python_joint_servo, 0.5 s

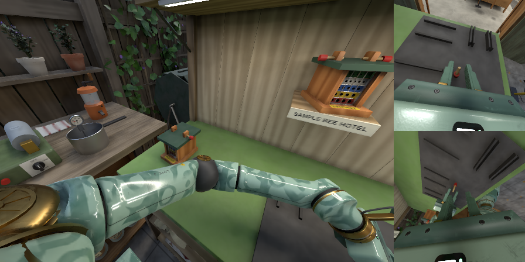R joints 123 78 -107 89 -93 110 -154, 455 -418 1043, 0 48 -88, -76 -57 -31, 30. L joints 75 -9 -81 69 -111 46 -34, 456 -279 925, 1 -82 -57, -100 -1 0, 27. Torso joints 288. Base. Head 34 34. Camera 160 49 1341, 68 46 -57, 56 -83 0
right.servo_j([2.141, 1.356, -1.870, 1.548, -1.620, 1.917, -2.683])
right.gripper.move(0.030)
left.servo_j([1.311, -0.155, -1.422, 1.208, -1.933, 0.794, -0.592])
left.gripper.move(0.027)
torso.move(0.288)
base.move(0.000, 0.000, 0.000)
head.move(0.589, 0.602)

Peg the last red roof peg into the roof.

left.servo_j([1.240, -0.171, -1.439, 1.135, -1.902, 0.745, -0.679])
